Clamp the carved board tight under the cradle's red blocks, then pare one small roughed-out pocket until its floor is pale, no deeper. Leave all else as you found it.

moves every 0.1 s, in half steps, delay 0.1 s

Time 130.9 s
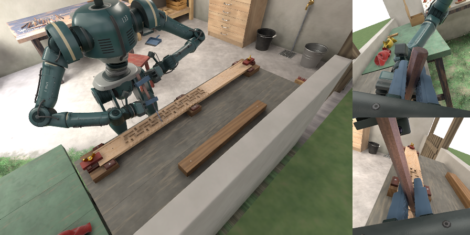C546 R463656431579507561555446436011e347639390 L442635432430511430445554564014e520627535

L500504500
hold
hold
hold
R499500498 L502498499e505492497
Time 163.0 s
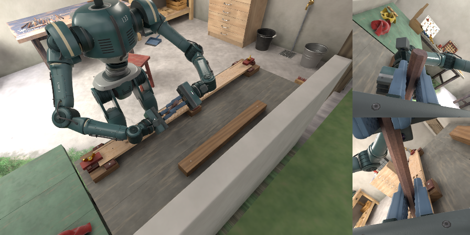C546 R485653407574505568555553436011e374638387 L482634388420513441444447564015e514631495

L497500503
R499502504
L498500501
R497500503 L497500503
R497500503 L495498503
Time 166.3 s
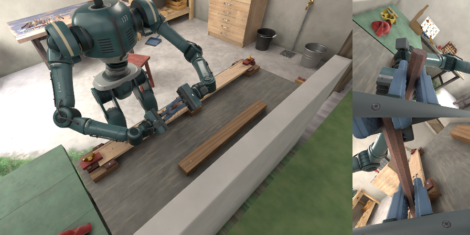C546 R485654406573505568556553437011e375639387 L482635387420512441444447564015e513631493

R495518503 L492514508
R492516506 L489514510
R492518508 L489514512
R493516504 L489510510
L492508506
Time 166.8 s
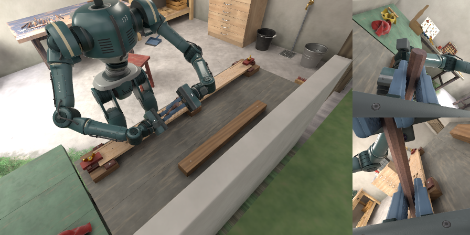C546 R485655407573504568556554437011e374639388 L482636388421512440444446563015e513632494

R498512500 L495508505
R499504498 L496500501
R501494496 L498492500
R503492495 L500488498
hold
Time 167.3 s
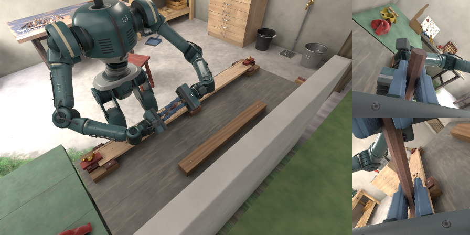C546 R484654407573505568556553436011e373639387 L481635388420512441444447564015e513632495

R503504497 L502502499
R501510496 L500508498
R501514496 L500514498
R501520496 L500518498
R500520498 L500518500
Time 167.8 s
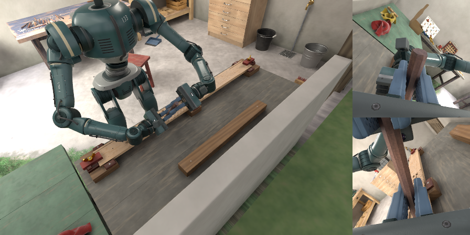C546 R485654406573505568556553436011e374639387 L482635388420512441444447564014e513631494

L495516503
R495518503 L492514506
R492518506 L489514510
R492518508 L489514512
R495516505 L489512510
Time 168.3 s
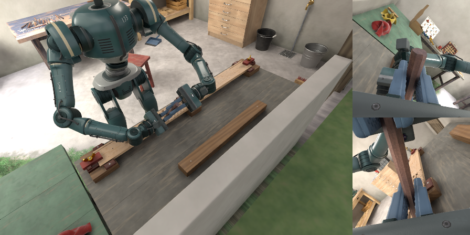C546 R485654406573504568556553437011e374639388 L482635387420512441444447564015e513632494

hold
R498512500 L495508505
R499504498 L495500503
R501496496 L498492501
R503494495 L500490498
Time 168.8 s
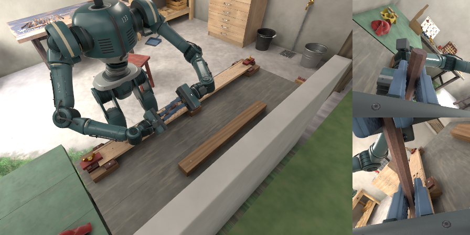C546 R484654407573504568556553437011e373640388 L481636388421512440444447564015e513632495

R504494493 L503492497
R503502497 L503502497
R500510498 L500508498
R500514498 L500514498
R500520498 L500518498
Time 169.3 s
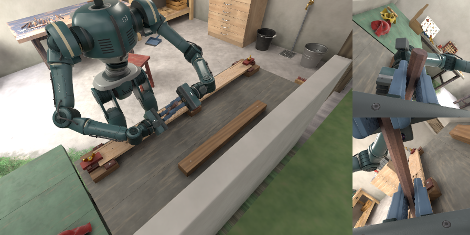C546 R485654406573505568556553436011e374639387 L482635388420512441444447564014e513632494

R500520498 L500518500
L497516503
R495518503 L492514508
R492518506 L489514510
R492518508 L489516512
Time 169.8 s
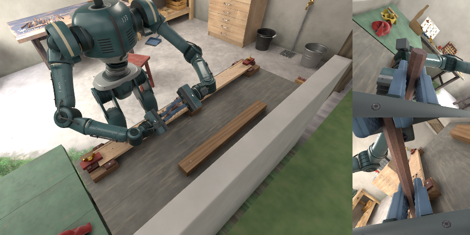C546 R485654406573504568556553437011e375639388 L482635387420512440444447564015e513632493

R495516505 L489512510
hold
R498512500 L495510505
R499504498 L495500503
R501496496 L498492501
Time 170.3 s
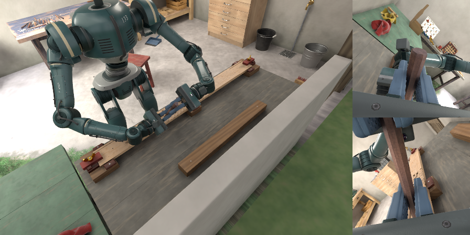C546 R484655407573504568556553437011e373640388 L481636388421512440444447564015e513633495

R501492496 L498490500
L500490500
hold
R500500500
R500500500
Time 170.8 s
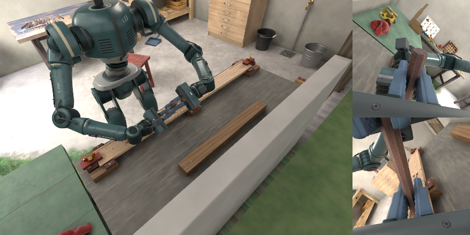C546 R484653407573505568556553436011e373639387 L481634388420512441444448564014e513632495

hold
hold
hold
R500500500
R503500503 L503500505
R506500508 L506500508
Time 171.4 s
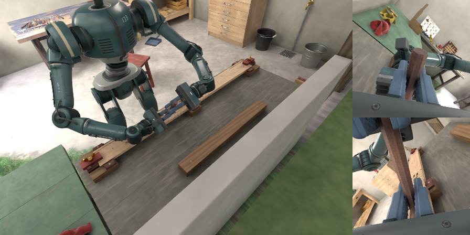C546 R484653407573505568556553436011e373639387 L481634388420512441444447564014e513632495

R505502505 L504502507
R501506502 L501506502
hold
hold
hold
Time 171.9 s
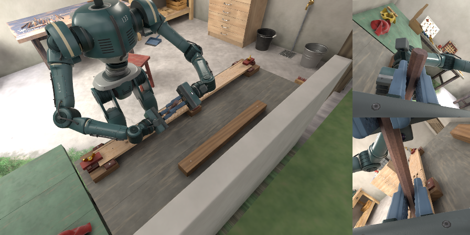C546 R485654408573505568556553436011e374640388 L482635389420512441444447564014e513632496

hold
hold
R500500500 L500500502
R500498500 L498498501
R497496497 L494498499
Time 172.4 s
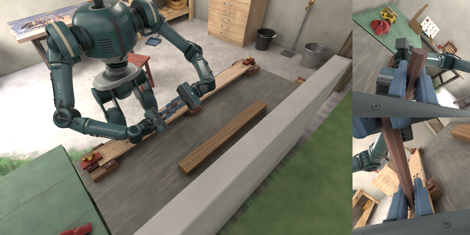C546 R485654408573505568556553436011e374640388 L482635389420512441444447564014e513632496

R493498494 L491498494
R493504494 L493504494
R499508498 L499508498
hold
R500504500 L500504500
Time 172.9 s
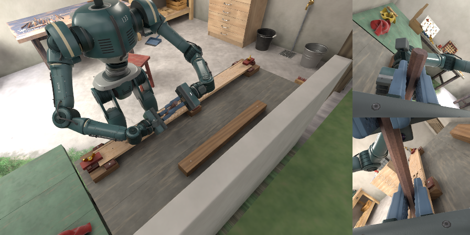C546 R484654407573505568556553436011e373640388 L481635388420512441444447564014e513632495

hold
hold
hold
R500498500 L500498502
R500494500 L500494502
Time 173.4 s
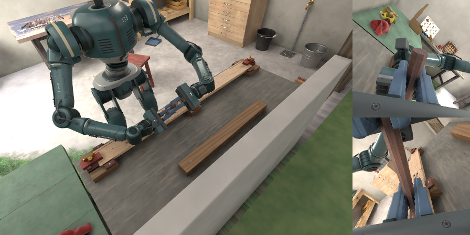C546 R484654407573505568556553436011e373640388 L481635388420512441444447564014e513632495

R503494497 L500494498
R503498495 L503498497
R503504497 L503504497
R502508499 L502508499
hold
